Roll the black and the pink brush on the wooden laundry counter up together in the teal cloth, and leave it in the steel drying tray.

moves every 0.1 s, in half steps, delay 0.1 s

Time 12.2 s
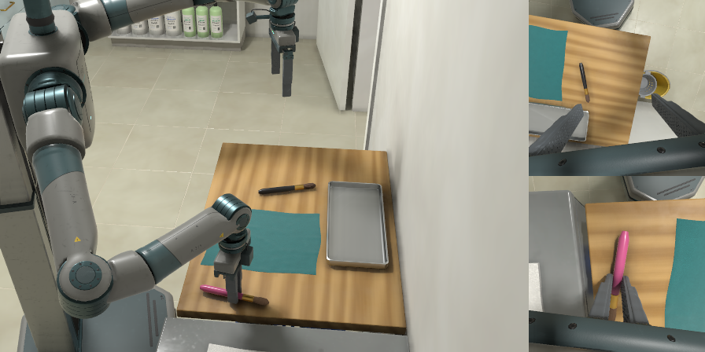C537 R481781496500600500527500596017e414715444 L510712638500600500478500598128e451660698

R500450556500454500500 L400498564
R501472575500436500500 L395498568
R501488585500426500500 L393500568
R501494589500420500500e563528544 L393498568
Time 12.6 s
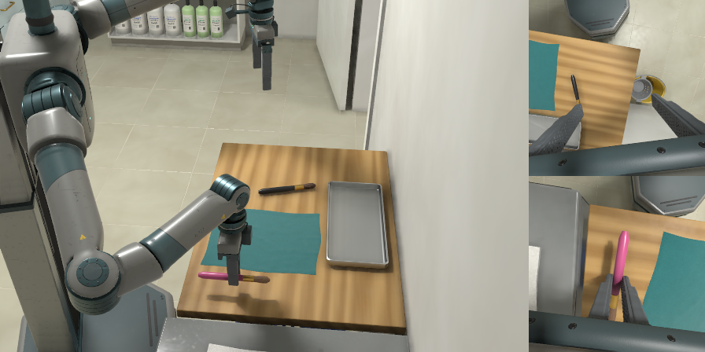C537 R481773506500600500499500600017e422718448 L492712649501600500478500598128e439659718

R501496589500420500500e565518544 L392498566
R501496591500420500500e570504542 L396498565
R499496592500420500500e568510547 L412500556
R499496592500420500500e568506549 L433500542
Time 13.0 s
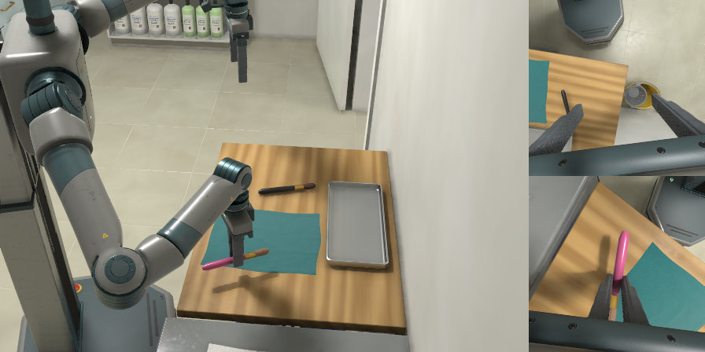C537 R482773519500600500458500591017e430719453 L477712659501600500478500598128e430659729

R501496591500420500500e566506550 L460498526
R501496591502420499500e569496553
R501496591502420499500e570494555
R500496587502420499500e565498558
